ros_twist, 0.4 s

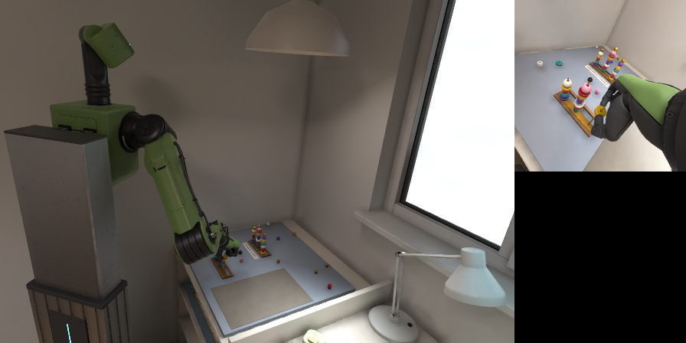R 289 -327 856, 8 12 -99, 90 -44 2, 9, tips 17 29 107, 18 62 108, 6 44 66, -10 42 59. Base. Camera -731 -674 1624, 92 22 -33, 25 -97 7

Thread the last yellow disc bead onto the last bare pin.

twist: {linear: {x: 0.000, y: 0.002, z: -0.083}, angular: {x: 0.01, y: 0.00, z: -0.02}}
gripper: {position: 0.000}
thumb: {thumb_x: 0.000, thumb_y: 0.000, thumb_z: 0.000}
index: {index_x: 0.000, index_y: 0.000, index_z: 0.000}
middle: {middle_x: 0.000, middle_y: 0.000, middle_z: 0.000}
ring: {ring_x: 0.000, ring_y: 0.000, ring_z: 0.000}
cmd_vel: {linear: {x: 0.000, y: 0.000}, angular: {z: 0.000}}
